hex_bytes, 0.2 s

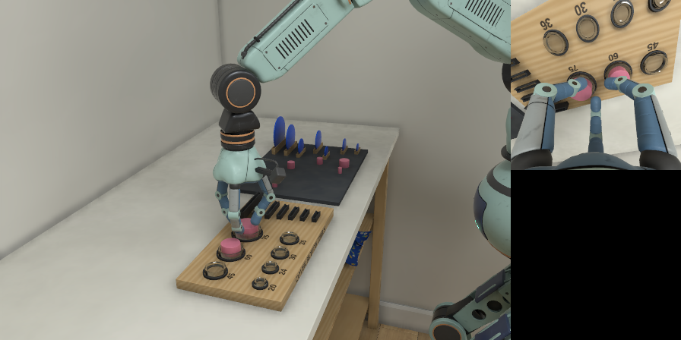R -42 436 818, 0 100 0, -95 0 -31, 30, tips 0 -24 146, 20 12 146, -19 11 145. Base. Camera 504, -2 38 93, 100 4 0

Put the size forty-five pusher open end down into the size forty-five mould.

6986387F6800800800C868007E881081180E8057ED8027FE800800800
